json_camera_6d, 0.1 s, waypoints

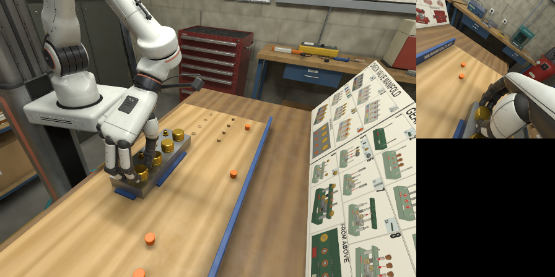R -170 75 530, -5 82 57, -49 48 -73, 29, tips 21 41 176, 34 91 178, 8 92 177, -14 59 82, -30 58 74. Base. Camera 454, 6 -81 -58
{"arm": {"position": [-0.170, 0.075, 0.530], "rotation": [0.869, 0.318, -0.380, -0.493, 0.477, -0.727], "gripper": 0.029, "thumb": [0.021, 0.041, 0.176], "index": [0.034, 0.091, 0.178], "middle": [0.008, 0.092, 0.177], "ring": [-0.014, 0.059, 0.082], "little": [-0.030, 0.058, 0.074]}, "base": [0.000, 0.000, 0.000]}

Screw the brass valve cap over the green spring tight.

{"arm": {"position": [-0.169, 0.074, 0.529], "rotation": [0.401, 0.547, -0.735, -0.914, 0.186, -0.360], "gripper": 0.014, "thumb": [0.023, 0.066, 0.169], "index": [0.032, 0.079, 0.174], "middle": [0.008, 0.082, 0.173], "ring": [-0.015, 0.061, 0.080], "little": [-0.030, 0.059, 0.073]}, "base": [0.000, 0.000, 0.000]}
